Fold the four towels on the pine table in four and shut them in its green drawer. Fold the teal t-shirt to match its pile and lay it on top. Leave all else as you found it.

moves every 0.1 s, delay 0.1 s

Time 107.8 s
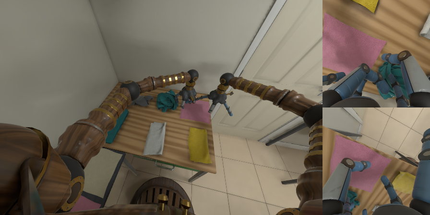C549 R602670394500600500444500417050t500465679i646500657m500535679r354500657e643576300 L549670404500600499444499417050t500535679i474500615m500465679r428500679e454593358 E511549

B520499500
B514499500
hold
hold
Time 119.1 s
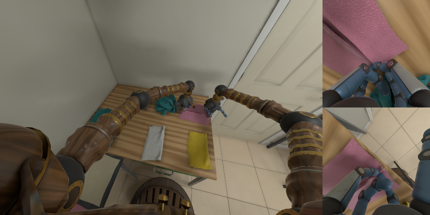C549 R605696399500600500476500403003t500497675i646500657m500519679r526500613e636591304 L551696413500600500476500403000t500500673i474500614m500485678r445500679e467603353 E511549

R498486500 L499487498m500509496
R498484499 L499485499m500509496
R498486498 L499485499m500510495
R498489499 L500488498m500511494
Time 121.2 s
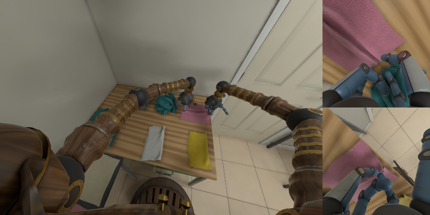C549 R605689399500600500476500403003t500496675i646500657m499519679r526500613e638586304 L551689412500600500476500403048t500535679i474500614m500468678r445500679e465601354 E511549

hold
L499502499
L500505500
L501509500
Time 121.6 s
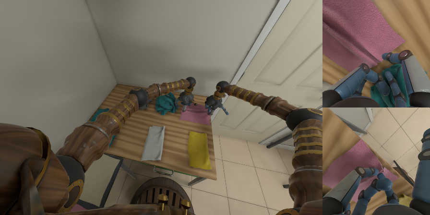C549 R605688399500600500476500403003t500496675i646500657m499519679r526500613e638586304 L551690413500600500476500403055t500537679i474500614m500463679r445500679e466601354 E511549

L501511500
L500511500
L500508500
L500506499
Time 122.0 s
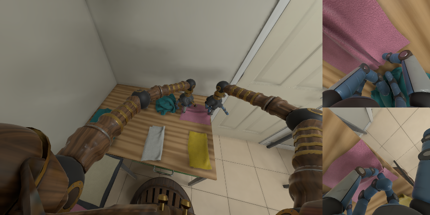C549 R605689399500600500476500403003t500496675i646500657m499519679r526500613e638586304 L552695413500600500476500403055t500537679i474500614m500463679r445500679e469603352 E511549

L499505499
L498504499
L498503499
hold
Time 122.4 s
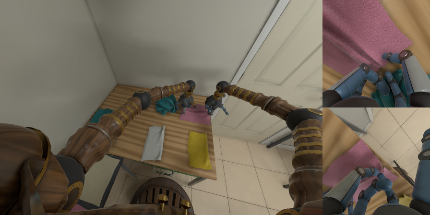C549 R605688399500600500476500403003t500496675i646500657m499519679r526500613e638586304 L552697413500600500476500403054t500537679i474500614m501464678r445500679e470604352 E511549

hold
Lt500490500m499506501
hold
hold
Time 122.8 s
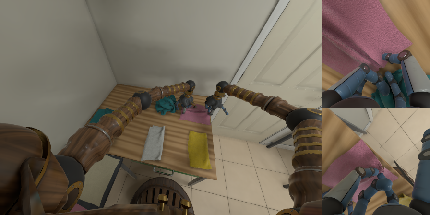C549 R605689399500600500476500403003t500496675i646500657m499519679r526500613e638587304 L552697414500600500476500403044t500530679i474500614m500467679r445500679e470604352 E511549

Lm500506500
hold
hold
hold
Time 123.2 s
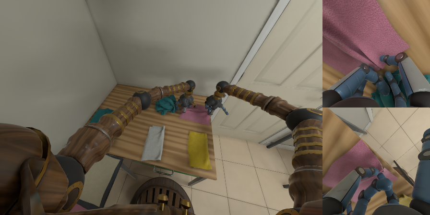C549 R605689399500600500476500403003t500496675i646500657m499519679r526500613e638587304 L552697414500600500476500403035t500528679i474500614m500473679r445500679e470604352 E511549

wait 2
Lt500492500m500506500
hold
Lm500506500
Lm500504500
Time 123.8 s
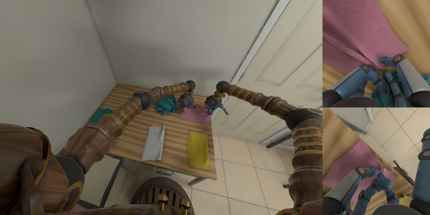C549 R605688399500600500476500403003t500496675i646500657m499519679r526500613e638587304 L552697414500600500476500403023t500520679i474500614m500478679r445500679e470604352 E511549

hold
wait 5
Lt500492500m500506499
hold
hold
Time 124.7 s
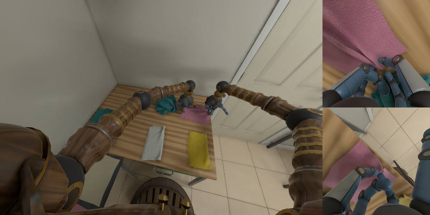C549 R605688399500600500476500403003t500496675i646500657m499519679r526500613e638587304 L552697414500600500476500403016t500517679i474500614m500481679r445500679e470604352 E511549

Lm500506499
Lm500506499
Lm500506499
hold
hold
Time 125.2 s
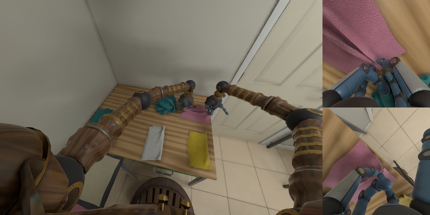C549 R605689399500600500476500403003t500496675i646500657m499519679r526500613e638587304 L552696414500600500476500403013t500515680i474500614m500482681r445500679e470604352 E511549

hold
Lt500486493m500512493
hold
hold
L498502498m501511495
Lm501510495
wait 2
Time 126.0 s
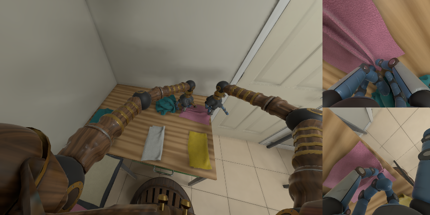C549 R605688399500600500476500403003t500496675i646500657m499519679r526500613e638587304 L552697414500600500476500403007t500510678i474500614m499484679r445500679e470604352 E511549

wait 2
L498499498
L498496498
L498492499
L498488499
L498485498e502491503
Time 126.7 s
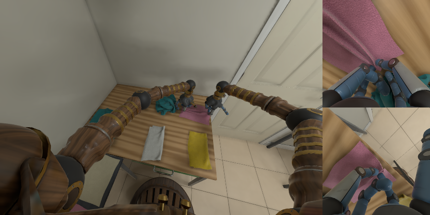C549 R605689399500600500476500403003t500496675i646500657m499519679r526500613e638586304 L552695413500600500476500403007t500510678i474500614m498483680r445500679e468603353 E511549

R499497499 L499484498
R499494499 L499483499
R499490499 L499482499
R498484499 L498479499
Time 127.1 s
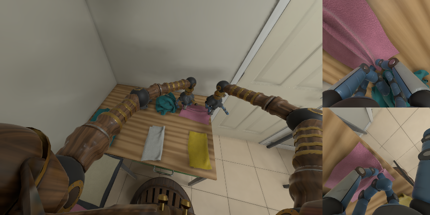C549 R605687399500600500476500403003t500496675i646500657m499519679r526500613e638585304 L552688413500600500476500403007t500510678i474500614m498483680r445500679e466599355 E511549

R498479499 L499476499
R499475499e499488505 L499474499
R499473499499500500500e499485504 L499474498
R499472499e499486504 L499473499
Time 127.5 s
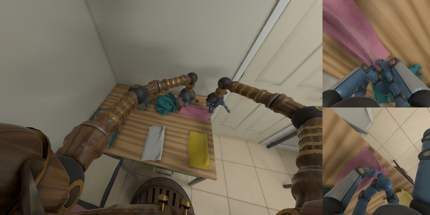C549 R605678399500600500476500403003t500496675i646500657m499519679r526500613e640579303 L552678413500600500476500403007t500510678i474500614m498483680r445500679e464595356 E511549

R499473499 L498473499
R499472499 L498473499
R499472499 L499473499e503485502
R499472499 L499473499e505483503
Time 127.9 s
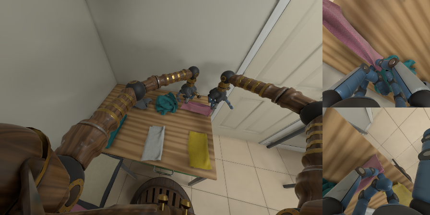C549 R605666399500600500476500403003t500496675i646500657m499519679r526500613e641573303 L552666413500600500476500403007t500510678i474500614m498483680r445500679e462589358 E511549

R498474499 L499474499
R498478500 L499478499
R499484499 L499484498
R499492499 L498491499
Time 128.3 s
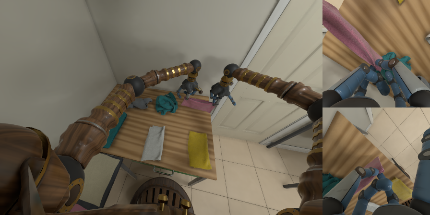C549 R605656399500600500476500403003t500496675i646500657m499519679r526500613e642569302 L552656413500600500476500403007t500510678i474500614m498483680r445500679e461585359 E511549

hold
hold
hold
R499498499
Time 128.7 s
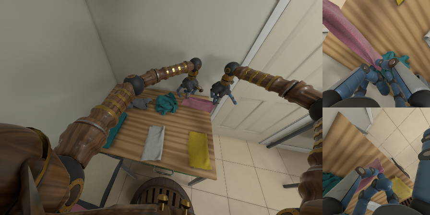C549 R605655399500600500476500403003t500496675i646500657m499519679r526500613e642569302 L552655413500600500476500403007t500510678i474500614m498483680r445500679e461584359 E511549

hold
Ri503500496
Ri499500501
Ri489500509
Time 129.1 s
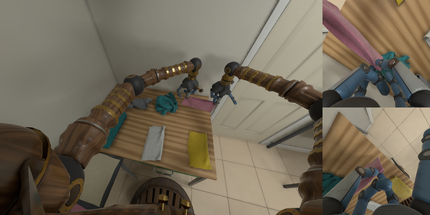C549 R605655399500600500476500403003t500496675i647500656m499519679r526500613e642568302 L552655413500600500476500403007t500510678i474500614m498483680r445500679e461584359 E511549

Ri489500509
Ri489500509
Ri488500508
Ri488500508
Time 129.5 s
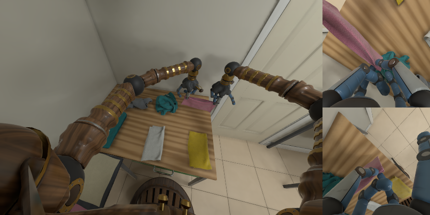C549 R605655399500600500476500403003t500496675i636500665m499519679r526500613e642568302 L552655413500600500476500403007t500510678i474500614m498483680r445500679e461584359 E511549

Ri488500508
Ri487500507
Ri487500507
Ri488500506
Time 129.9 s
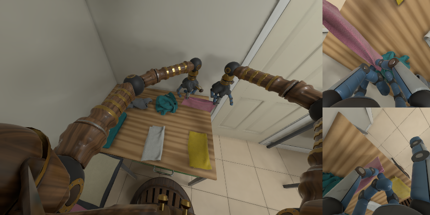C549 R605655399500600500476500403003t500496675i620500675m499519679r526500613e642568302 L552655413500600500476500403007t500510678i474500614m498483680r445500679e461584359 E511549

Ri489500504
hold
hold
R495499494500502500500i494500501 L497499497500502500500
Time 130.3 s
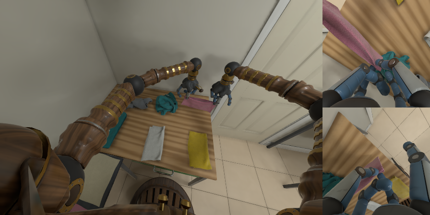C549 R605655399500600500476500403003t500496675i608500680m499519679r526500613e642568302 L552655413500600500476500403007t500510678i474500614m498483680r445500679e461584359 E511549

R490499488500504500500i494500502e502499497 L493500495500504500500
R484500480501507500500i494500501e504498496 L489500493500507500500
R479500473500510500500i494500501e506499493 L485500491500510500500
R476500470500512500500 L484500490500512500500
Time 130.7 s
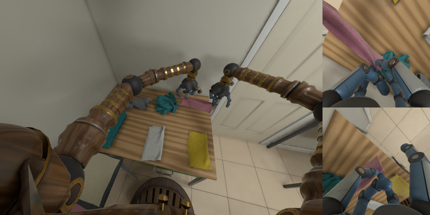C549 R600656393500600500468500405002t500497674i601500682m500519680r526500613e645567298 L549656411500600500468500405007t500510678i474500614m498483680r445500679e456586360 E511549

R475501469500512500500t500506496i495500500 L484501490500512500500
R475501470499512500500i495500500 L485500490499512500500
R475501470499512500500i495500500e503501496 L485501489499512500500
R475501471499512500500i495500500e502501497 L485501489499511500500
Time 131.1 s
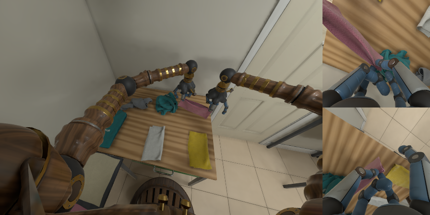C549 R589656380500600501451501413002t500498674i594500682m500519680r526500613e648567295 L543656407500600500451500413007t500510678i474500614m497483679r445500679e447587361 E511549

R474501471499511500500i495500500e500502500 L486501488500511500500
R472501471499511501500i495500500e500502501 L487501488500512500500e488501501
R473501471499511501500i495500500m499488494 L487502489499512500500e488502500
R473499472500512500500i495500500 L488499489499512500500
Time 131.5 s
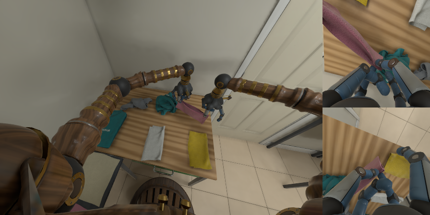C549 R578657367500600500436500423001t500498674i589500682m501519680r526500613e650567293 L537657403500600501436501423007t500510678i474500614m496483679r445500679e440588361 E511549

R472501472500512500500i495500500 L487502487499511500500
R472501473499511500500i496500499 L488501487500511500500
R472501473499511500500i496500499 L488500488500512500500
R471501474499511500500i496500499e494503509 L489500487499512500500
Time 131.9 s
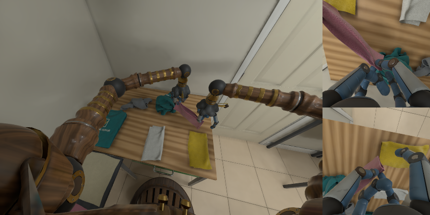C549 R566657356501600501423501436001t500498674i583500682m501518679r526500613e648569295 L532658398500600501423501436007t500510678i474500614m495483679r445500679e433590361 E511549

R471501474499511501500i495500499 L489500486499511500500
R471501474500512500500i495500499 L489501486500512500500e489499499
R470500474500512500500i495500499 L489501486500512501500
R470501475499511500500i496500499 L490501485500511501500
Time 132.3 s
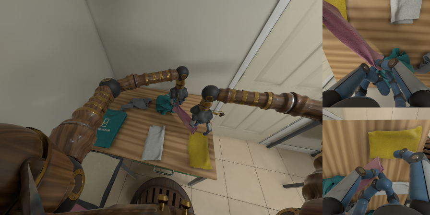C549 R554658345501600501413501451001t500498674i577500680m502518679r526500613e645571299 L528658392500600501413501451006t500509678i474500614m495483679r445500679e427590360 E511549

R470501475499511500500i496500499 L491501484499511500500
R469501476499512500500 L490501484499512500500
R469501476500512501500 L490501483500512500500
R469501476500511501500m498488494 L490501483500512500500
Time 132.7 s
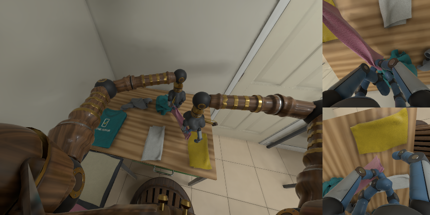C549 R541659334500600500405500467000t500498674i573500679m502518679r526500613e639576306 L524659385500600500406500467006t500509678i474500614m494483679r445500679e422591359 E511549

R469501476500511500500e477509520 L491500482499512500500
R468501477499512500500 L491500481499512500500
R468501477499512500500 L491501481500512500500e492497499
R468501478500512500500 L492502480500512501500e492498499
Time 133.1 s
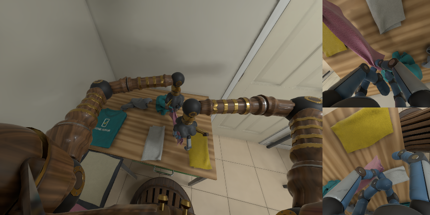C549 R527659324500600500401500485000t500498674i573500679m501517679r526500613e628580315 L520660378501600500401501485006t500509678i474500614m493483679r445500679e417591358 E511549

R468501478500512500500 L491501480500513500500e492500498
R468501478500512500500 L491501479499513500500
R468501479500513500500m499488494 L491501478499512500500
R468502479500513501500m499489494 L491501477499512500500
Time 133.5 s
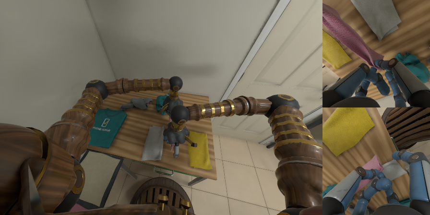C549 R513660315500600500400500504000t500500673i573500679m500513677r526500613e614586324 L517661369500600500400500504006t500509678i474500614m493483679r445500679e412591357 E511549

R468502480500513500500m500489494 L492500477500513500500
R472501482500511500500 L493501480500511501500
R479501487500508500500 L495501484499508501500
R489500492 L498500491499505500500
